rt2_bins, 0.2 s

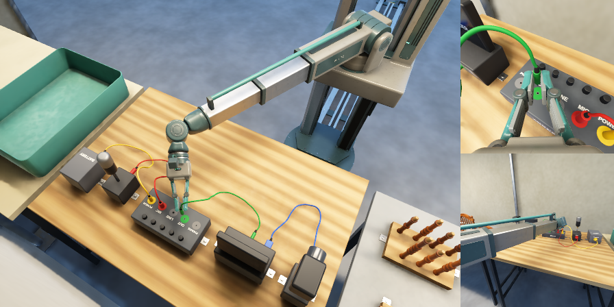R 945 -261 118, 75 52 -42, 57 -82 0, 10. Base. Camera 1201 61 954, -49 -28 -83, -49 87 -1

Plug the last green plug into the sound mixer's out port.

0 128 129 117 128 128 128 255 128 128 128
